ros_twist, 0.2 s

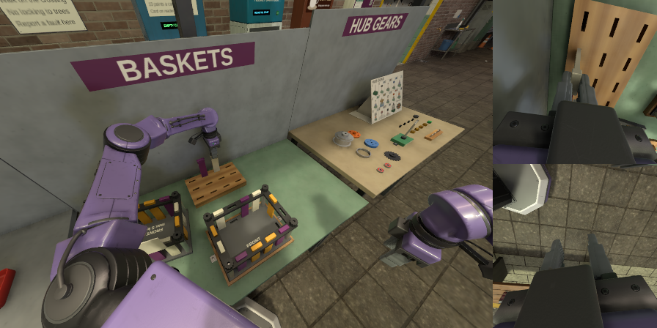R 410 -234 1051, 0 0 -100, 97 -25 0, 38. L 605 462 954, 2 2 -100, -55 -84 -3, 13. Base. Camera 123 36 1510, 63 31 -71, 45 -90 0

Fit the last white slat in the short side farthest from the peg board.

right_twist: {linear: {x: 0.000, y: 0.000, z: 0.000}, angular: {x: 0.00, y: 0.00, z: 0.00}}
right_gripper: {position: 0.038}
left_twist: {linear: {x: -0.001, y: -0.001, z: 0.007}, angular: {x: 0.00, y: 0.00, z: 0.00}}
left_gripper: {position: 0.000}
cmd_vel: {linear: {x: 0.000, y: 0.000}, angular: {z: 0.00}}
